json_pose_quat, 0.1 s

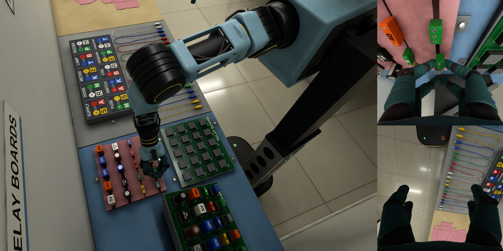R 460 84 1183, 0 0 -100, 0 100 0, 112, tips 19 -66 131, 19 66 131, -19 66 131, -19 -66 131. L 48 533 853, -49 11 -87, -21 -98 -1, 9, tips 19 12 130, 19 -13 130, -19 -5 127, -19 5 127. Base. Camera -223 670 1684, 39 -36 -85, -55 -83 10
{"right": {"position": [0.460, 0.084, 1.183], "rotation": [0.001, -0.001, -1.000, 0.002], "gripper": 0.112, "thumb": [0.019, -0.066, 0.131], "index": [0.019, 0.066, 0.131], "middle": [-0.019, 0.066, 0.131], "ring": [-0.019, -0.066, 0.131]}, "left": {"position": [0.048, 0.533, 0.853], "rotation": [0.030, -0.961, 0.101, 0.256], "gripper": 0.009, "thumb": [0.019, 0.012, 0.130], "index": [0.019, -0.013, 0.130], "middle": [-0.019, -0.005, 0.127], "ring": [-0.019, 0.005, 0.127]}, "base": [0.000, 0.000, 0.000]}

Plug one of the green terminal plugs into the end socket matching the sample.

{"right": {"rotation": [0.001, -0.001, -1.000, 0.001]}, "left": {"position": [0.030, 0.492, 0.868], "rotation": [0.030, -0.961, 0.100, 0.257], "gripper": 0.000, "thumb": [0.019, -0.005, 0.121], "index": [0.019, 0.015, 0.114], "middle": [-0.019, 0.015, 0.115], "ring": [-0.019, -0.015, 0.115]}}
